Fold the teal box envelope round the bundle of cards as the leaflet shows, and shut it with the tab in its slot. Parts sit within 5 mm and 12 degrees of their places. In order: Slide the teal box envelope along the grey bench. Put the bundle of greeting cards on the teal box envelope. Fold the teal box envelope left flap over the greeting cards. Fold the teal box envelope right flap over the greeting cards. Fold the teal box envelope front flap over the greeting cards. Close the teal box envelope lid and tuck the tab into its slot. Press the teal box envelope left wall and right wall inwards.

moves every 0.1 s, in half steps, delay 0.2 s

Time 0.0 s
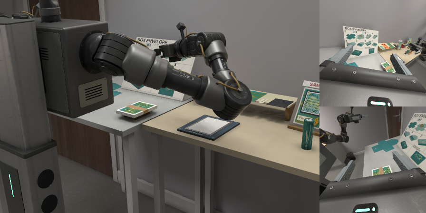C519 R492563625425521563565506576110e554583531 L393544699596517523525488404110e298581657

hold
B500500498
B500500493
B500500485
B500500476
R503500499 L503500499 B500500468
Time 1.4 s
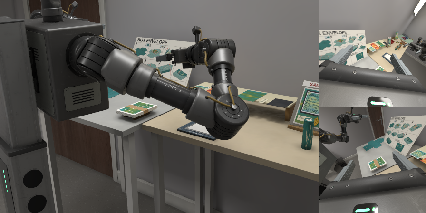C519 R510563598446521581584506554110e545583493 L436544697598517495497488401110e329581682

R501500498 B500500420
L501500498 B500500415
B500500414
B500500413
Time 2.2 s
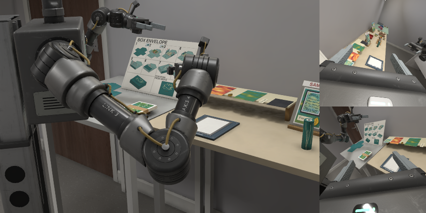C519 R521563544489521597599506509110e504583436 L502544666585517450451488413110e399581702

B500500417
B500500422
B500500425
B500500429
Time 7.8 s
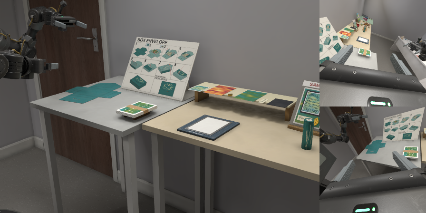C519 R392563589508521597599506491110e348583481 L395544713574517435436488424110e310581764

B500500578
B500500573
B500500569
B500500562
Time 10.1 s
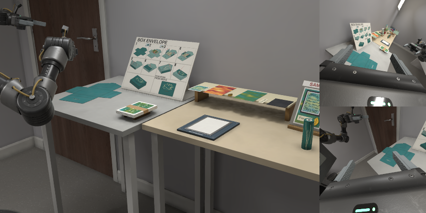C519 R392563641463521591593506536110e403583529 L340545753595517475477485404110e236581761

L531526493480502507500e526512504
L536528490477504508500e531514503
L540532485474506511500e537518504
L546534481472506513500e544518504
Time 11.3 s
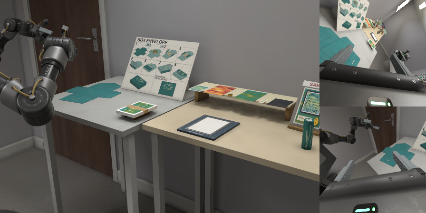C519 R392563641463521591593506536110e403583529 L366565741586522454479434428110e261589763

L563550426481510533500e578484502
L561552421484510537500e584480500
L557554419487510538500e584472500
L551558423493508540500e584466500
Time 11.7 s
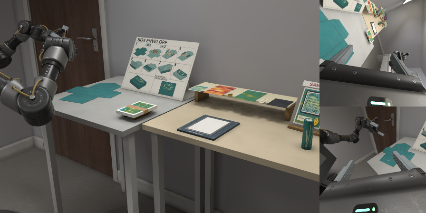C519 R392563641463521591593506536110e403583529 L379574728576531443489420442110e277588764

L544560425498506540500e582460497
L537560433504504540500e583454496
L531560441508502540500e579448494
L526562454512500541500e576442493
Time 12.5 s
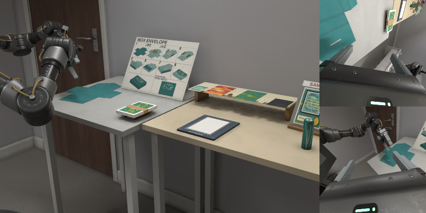C519 R392563641463521591593506536110e403583529 L396598702547565440530425442110e308571762

L505548532532484529500e549428485
L505540547533482526500e543424484
L503532559534480522500e539426483
L501524571536478518500e530426484
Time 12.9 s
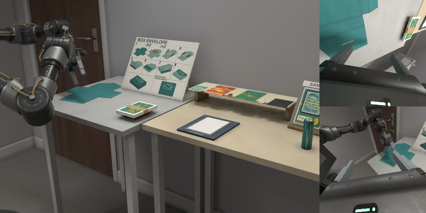C519 R392563641463521591593506536110e403583529 L398609704535584458551445433110e319557760

L501514580537476516500e528426483
L501504586534476513500e522430483
L500494590535476509500e521434480
L497488591534476507500e513440483
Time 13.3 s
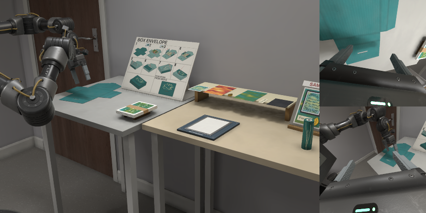C519 R392563641463521591593506536110e403584529 L398615718527595483567469432110e326543756

L495482586530478505500e511444483
L496476582526480504500e508450484
L496474576525482501500e506452485
L495474569523482500500e506458485
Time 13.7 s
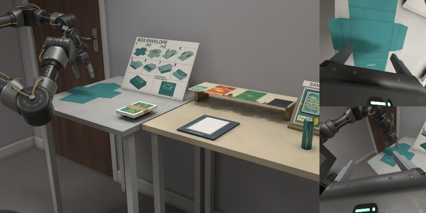C519 R392563641463521591593506536110e403583529 L398613735522597508578487439110e329531753

L495474558520484499500e502466488
L495476547517488500500e502474490
L496480539513492501500e500480494
L496486526509494499500e500484496
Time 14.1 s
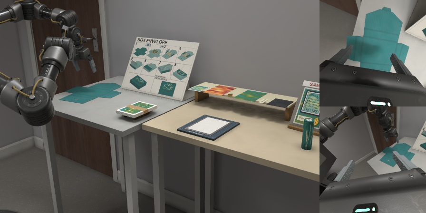C519 R392563641463521591593506536110e403583529 L397608749519595525585497448110e329523751

L498492516504496500500
hold
hold
hold
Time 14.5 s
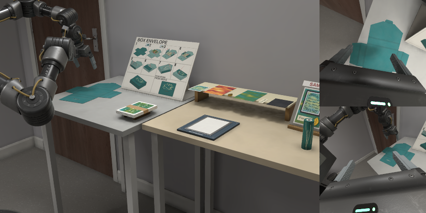C519 R392563641463521591593506536110e403583529 L396605755518593533588500452110e329520750

L523522502500500500490
L547546505
L570568508
L577576511
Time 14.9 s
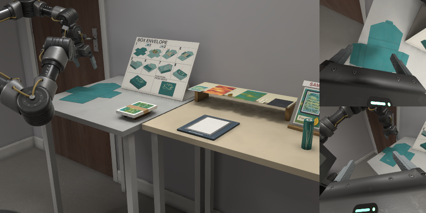C519 R392563641463521591593506536110e403583529 L397605756518593533588500452110e331520749

L574578509
L559576508
L537566504
L515558501
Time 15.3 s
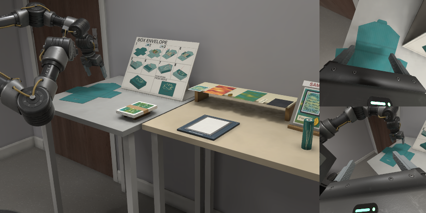C519 R392563641463521591593506536110e403583529 L411620757517593532588500452100e343533739

L502544501
L499534502
L501520503
L499514497
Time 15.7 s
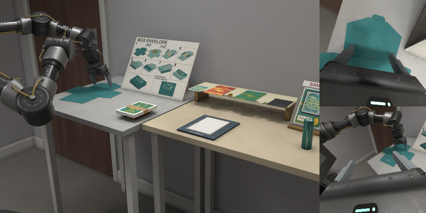C519 R392563641463521591593506536110e403583529 L416632758517593532588500452100e347543734

L495508485
L490508470500498500500
L485508451500496500500
L480508436499494502500
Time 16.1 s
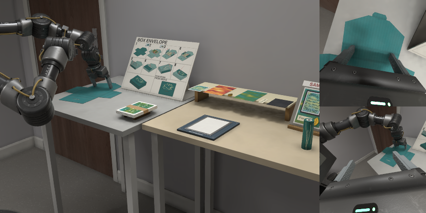C519 R392563641463521591593506536110e403583529 L416634757518593533588500452100e347545734

L476508429497494501500
L477508427
Re500500500 L476508429497496501500e506492490
L477508427499494502500
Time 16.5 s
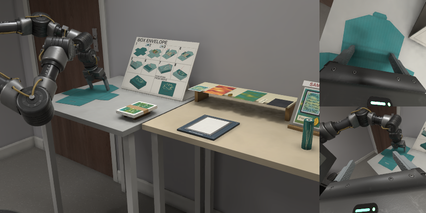C519 R392563641463521591593506536110e403583529 L412634747517592534589500455100e347543734

L476508429499494502500
L476508429497494501500
L476508429497494501500
L476508429497494501500
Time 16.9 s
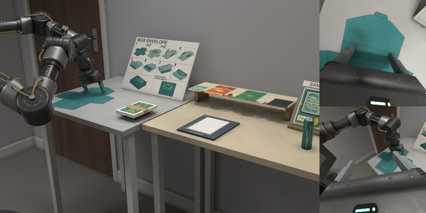C519 R392563641463521591593506536110e403583529 L408634733516592535591500458100e349541731

L477508427e520492465
L478508429497496501500e518482464
L481508439497496501500
L485508456497494501500
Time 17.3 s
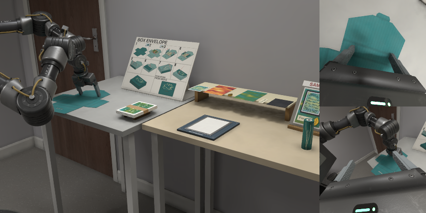C519 R392563641463521591593506536110e403583529 L404634720515592535592500461100e352541727

L490508475
hold
hold
hold
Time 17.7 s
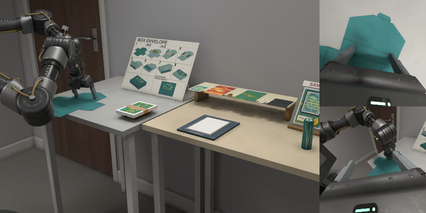C519 R392563641463521591593506536110e403583529 L401634711514592536593500464100e354539722

L491506496497496501500
L484506496497492501500e501494498
L480506497500490500500e502490494
L481506499500490500500e503488493
L485506499
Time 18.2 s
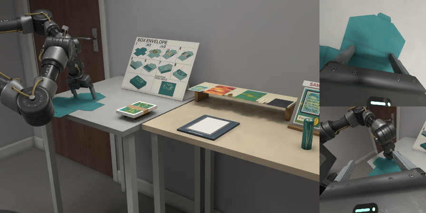C519 R392563641463521591593506536110e403583529 L400634710513593535594500466100e354538722

hold
hold
hold
hold
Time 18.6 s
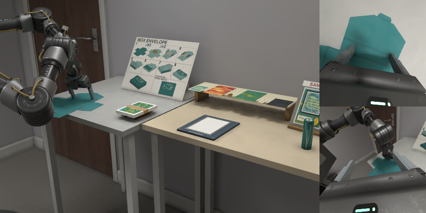C519 R392563641463521591593506536110e403583529 L398634710512592536595500470100e355536720

L497494501
L497480501
L493466506499492497500e493466506
L483460511498484495510e489456511
L468466516495474490500e482460525
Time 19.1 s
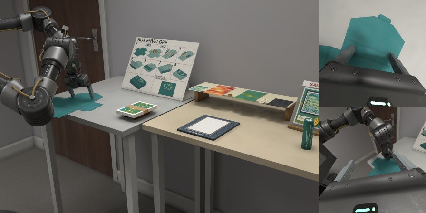C519 R392563641463521591593506536110e403583529 L397632710511593536595500470100e354535721

L460472521494466487500e475468537
L456478526495462485500e477470532
L456480526495462485500e476466529
L455480523494464487500e475474531
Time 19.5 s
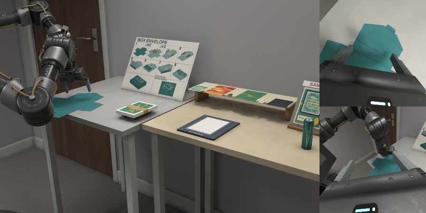C519 R392563641463521591593506536110e403583529 L391626713512593535599492489110e351528725

L455480523494462487500e470480538
L456480526495462485500
L456480526495462485500e472474528
L456478526495462485500e472464522
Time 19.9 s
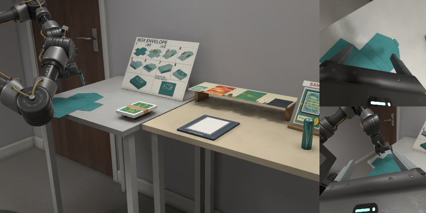C519 R392563641463521591593506536110e403583529 L382622718512593535597482515110e346522732

L455478523494462487500e470466523
L455478523494462487500
L455480523494462487500
L454480525495462485500
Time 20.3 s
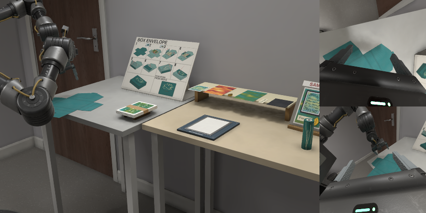C519 R392563641463521591593506536110e403583529 L373617723512593535588473540110e340516737

L454480525495462485500
L456480524495462485500
L456480524495462485500
L456478526495462485500
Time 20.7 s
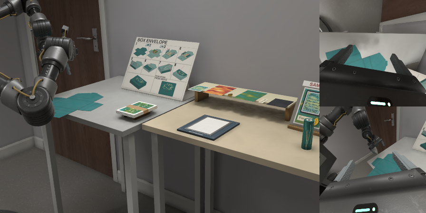C519 R392563641463521591593506536110e403583529 L364613728513593535571467562110e332513744

L456480524494464487500e458478527
L462484520495470490500
L471488514497476492500
L484492509
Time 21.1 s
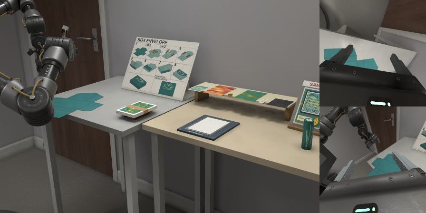C519 R392563641463521590593506536110e403583529 L356609732513593535549463579110e324510750

hold
L500500500500500500500
hold
hold
hold
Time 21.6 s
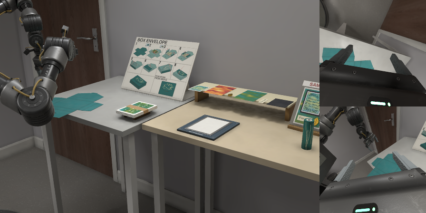C519 R392563641463521591593506536110e403583529 L353608734513593535542463583110e320509752

R502502505499500502500
R506508513496500505500e507494509
R508516523492500510500e511488515
R513524533486502514500e517484524
R516532543483502517500e520480531
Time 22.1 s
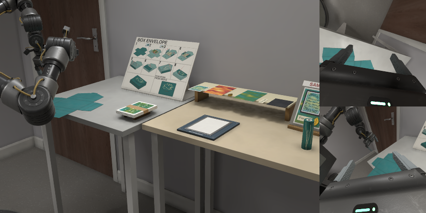C519 R392564643463522590593509536110e403583530 L353608734513593535542463583110e320509752

R522542549480504518500e524474537
R527554553476506518500e525468540
R530566555469508518500e528462545
R535578554465512519500e528456549
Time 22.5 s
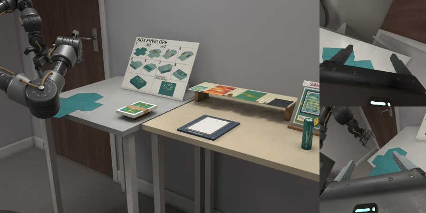C519 R396571651461528588591524533110e407579536 L353608734513593535542463583110e321509752

R543588551461516517500e527452551
R553596542456518513500e527444553
R564600529454522508500e525438552
R578602515454526502500e521436551
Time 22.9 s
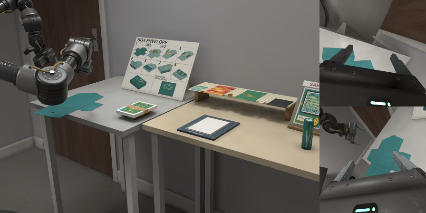C519 R403587662463544582589541518110e412571545 L353608734513593535542463583110e321509752

R590598500456530498500e518430548
R601588483455532493500e514428546
R616576466456534487500e509426542
R623560453460534482500e506432539
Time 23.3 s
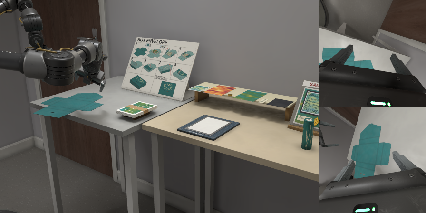C519 R419607665476567570589544488110e416559555 L353608734513593535542463583110e321509752

R629542443465536480500e505432532
R625522437469534480500e500438528
R619506437472530478500e500442523
R608496437476528478500e497450525
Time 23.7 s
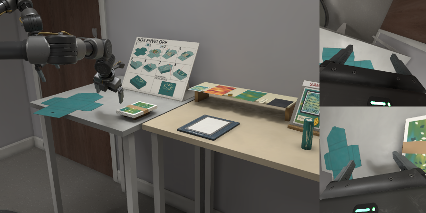C519 R443618655498585553587528458110e418546563 L353608734513593535542463583110e321509752

R592486445482524480500e497458520
R573482455487518484500e497466514
R549486467490512487500
R529490481
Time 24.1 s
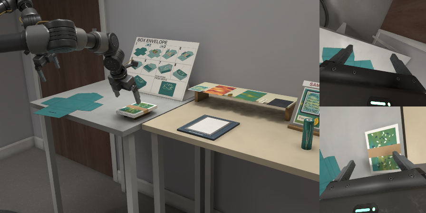C519 R464616644519590539580509441110e417535567 L353608734513593535542463583110e321509752

R511496494497504497500
hold
hold
R498500499
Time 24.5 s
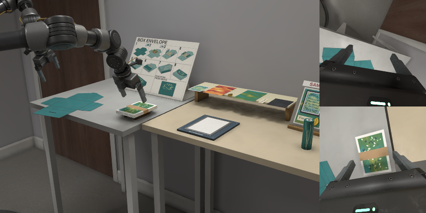C519 R469615640524591535577503437110e417533569 L353608734513593535542463583110e321509752

hold
R502510501502500501500
R506524507503500503500
R509538510503500503500
R511542511503500503500
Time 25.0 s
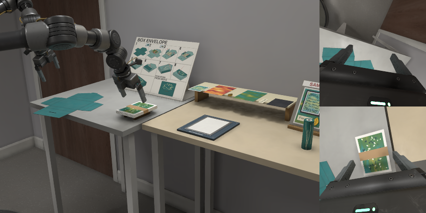C519 R469615641524591535577504437110e417533569 L353608734513593535542463583110e321509752

R509540510
R506530507502500501500
R500518504
R495508507
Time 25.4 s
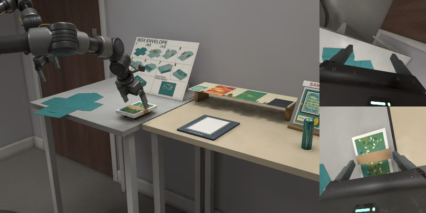C519 R471623643522591536577507437110e417539573 L353608734513593535542463583110e321509752

R495508507497500497500
R498514506493500491500
R499518502491500490500
R500514500
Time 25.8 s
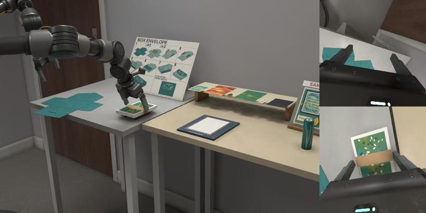C519 R471626644523590536577506437110e417541574 L353608734513593535542463583110e321509752

R501506498
hold
R501498498500500500487
hold
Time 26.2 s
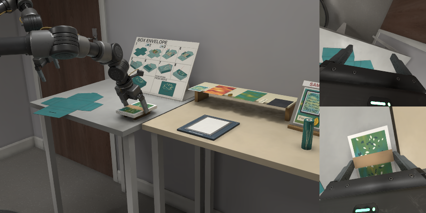C519 R471629644527591532577500437110e417542576 L353608734513593535542463583110e321509752

hold
hold
hold
hold
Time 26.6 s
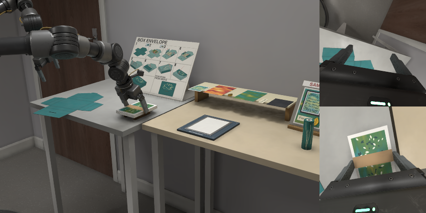C519 R471629644527591532577500437107e417542576 L353608734513593535542463583110e321509752

R500488500
R500472500
R500450500
R497438501500498500500
R489438506500494500500
R475450514500486500500
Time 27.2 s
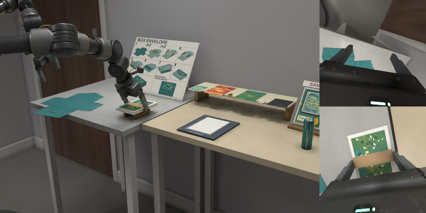C519 R471624644527591532577500437107e417539575 L353608734513593535542463583110e321509752

R458472527500474500500
R444492534500466500500
R435506539500460500500
R434508539502460501500
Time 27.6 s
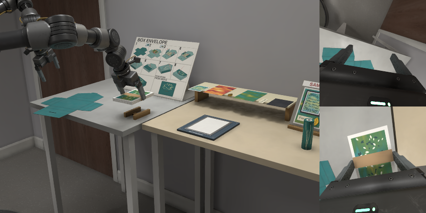C519 R467614646524591535583500444107e416532573 L353608734513593535542463583110e321509752

R433508541502460501500
R432506538500460500500e497492514
R433506541500460500500e496492522
R434506539500460500500e495492524
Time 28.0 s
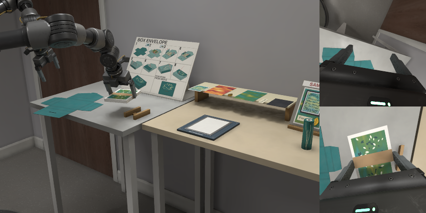C519 R454616654514591540595500468107e416532574 L353608734513593535542463583110e321509752

R434506539499460502500
R434506537500460500500
R434506537500460500500
R432508536500460500500
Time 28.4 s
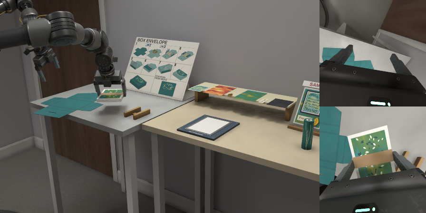C519 R441617662502591542600500495107e415530579 L353608734513593535542463583110e320509752

R432506536500460500500
R432506536502460501500
R434506537502460501500
R435506535499462502500
